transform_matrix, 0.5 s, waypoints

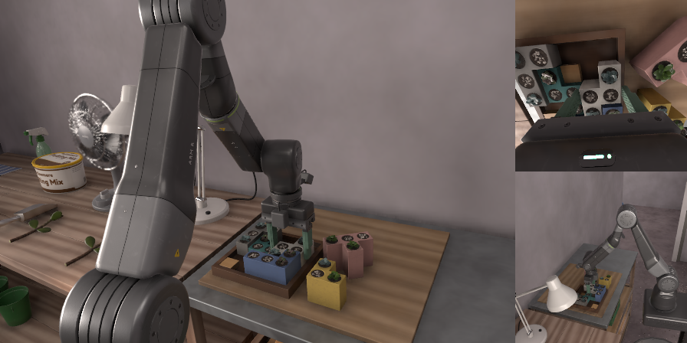R 515 -43 64, 0 0 -100, -14 -99 0, 76. Camera -231 -343 567, 84 41 -36, 41 -91 -9
matrix: 0.989 -0.145 -0.002 0.515 -0.145 -0.989 -0.003 -0.043 -0.001 0.003 -1.000 0.064; gripper: 0.076

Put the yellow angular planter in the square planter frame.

matrix: 0.989 -0.145 -0.002 0.493 -0.145 -0.989 -0.003 -0.071 -0.001 0.004 -1.000 0.115; gripper: 0.085
